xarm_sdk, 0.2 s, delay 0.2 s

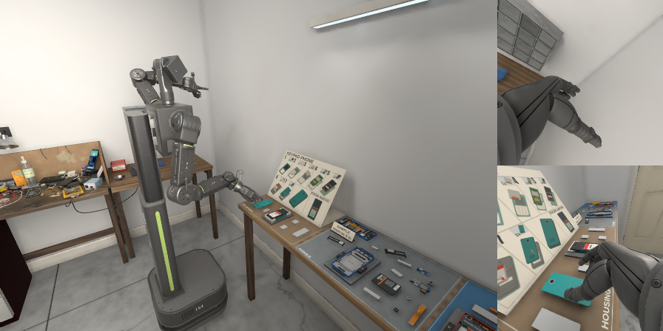R 396 -274 823, 73 1 -68, 1 -100 0, 34, tips 13 7 105, 13 70 106, 5 37 63, -8 33 55, -18 33 50. L 419 445 1371, 96 17 -22, 23 -92 31, 81, tips 13 10 103, 18 -89 104, 3 -90 105, -11 -90 102, -24 -88 86. Base. Camera -243 -1222 1439, 49 80 -35, 84 -53 -3
right.set_servo_cartesian([396.1, -274.3, 823.4, -179.9, -47.1, 0.5])
right.set_gripper_position(355)
right.move_thumb(12.7, 7.3, 104.8)
right.move_index(12.9, 70.4, 105.6)
right.move_middle(5.4, 36.6, 62.5)
right.move_ring(-8.1, 33.4, 55.1)
right.move_little(-18.2, 33.0, 49.8)
left.set_servo_cartesian([419.4, 445.4, 1371.1, 125.5, -67.8, 66.6])
left.set_gripper_position(850)
left.move_thumb(12.7, 10.3, 103.3)
left.move_index(17.7, -89.0, 104.3)
left.move_middle(3.3, -89.5, 105.3)
left.move_ring(-10.5, -90.1, 102.1)
left.move_little(-23.6, -87.9, 85.7)
base.move(0.0, 0.0, 0.0)

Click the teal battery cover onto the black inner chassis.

right.set_servo_cartesian([402.6, -273.0, 815.1, -179.8, -44.9, 0.5])
right.set_gripper_position(353)
right.move_thumb(12.7, 7.2, 104.8)
right.move_index(12.9, 70.5, 105.4)
right.move_ring(-8.1, 33.3, 54.7)
right.move_little(-18.1, 33.0, 49.8)
left.set_servo_cartesian([419.4, 445.1, 1371.2, 125.5, -67.8, 66.6])
base.move(0.0, -0.2, 0.0)
